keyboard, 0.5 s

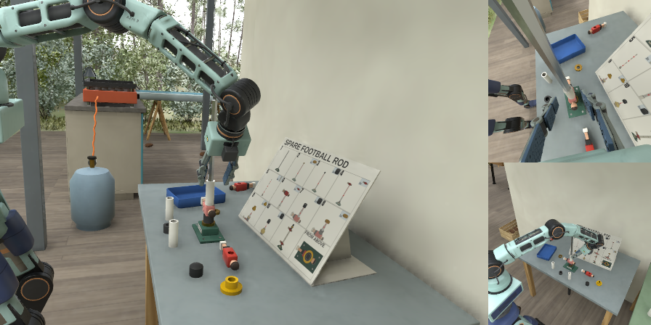R -60 273 943, -20 80 57, 95 0 32, 56. Base. Camera 453, 2 23 97, 100 -7 0

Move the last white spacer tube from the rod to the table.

> a2 f7 w6
